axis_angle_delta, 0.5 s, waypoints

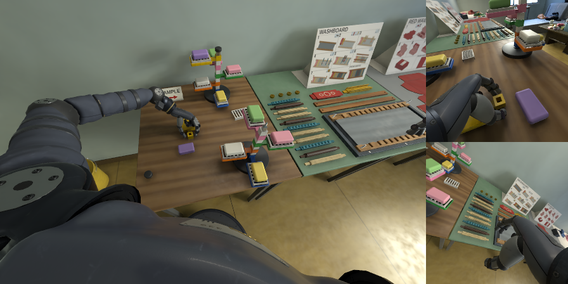R 429 -400 1100, 0 0 -100, 97 25 0, 70, tips 15 4 125, 23 89 126, 6 89 125, -10 40 66, -22 39 59. L 464 251 820, -44 -27 -86, -54 84 0, 38, tips 15 -20 125, 24 -73 126, 6 -74 125, -10 -40 66, -22 -39 60. Base. Head 18 57. Camera 116 21 1377, 51 17 -84, 31 -95 0

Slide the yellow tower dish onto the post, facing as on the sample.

right position: 0.0 0.0 0.0; index: 0.0 0.0 0.0; middle: 0.0 -0.1 0.0; ring: 0.0 0.0 0.0; little: 0.0 0.0 0.0
left position: 0.0 0.0 0.0; gripper: 0.7; thumb: 0.2 -2.6 -0.6; index: -0.1 1.6 -0.3; middle: -0.1 1.4 -0.3; ring: 0.0 0.0 -0.3; little: 0.1 0.0 -0.3
base: 0.0 0.0 0.0
